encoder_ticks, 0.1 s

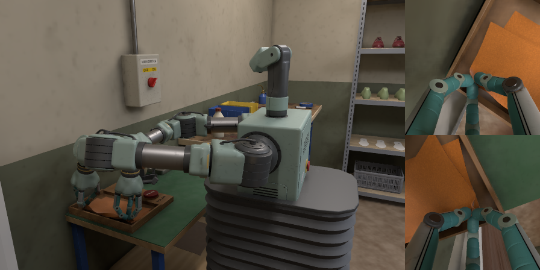R joints 90 -13 -94 73 -125 98 120, 471 184 39, 11 6 -99, -45 89 0, 1, tips 0 -11 146, 6 4 145, -6 5 145. L joints 97 26 -111 70 -107 70 -97, 678 172 39, 31 -9 -95, -54 -84 -10, 1, tips 0 11 145, 4 -4 144, -7 -4 144. Torso joints 274. Base. Camera -142 917 571, 40 -88 -27, -91 -41 -1
3070,1902,976,2881,621,3169,3411,1,0,-11,146,6,4,145,-6,5,145,3151,2341,789,2849,834,2839,944,1,0,11,145,4,-4,144,-7,-4,144,274,0,0,2048

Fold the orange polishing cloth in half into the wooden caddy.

3070,1902,976,2880,621,3169,3410,14,0,-17,146,14,8,146,-14,9,146,3151,2341,789,2849,834,2839,944,13,0,16,146,14,-8,146,-14,-8,147,274,0,0,2048
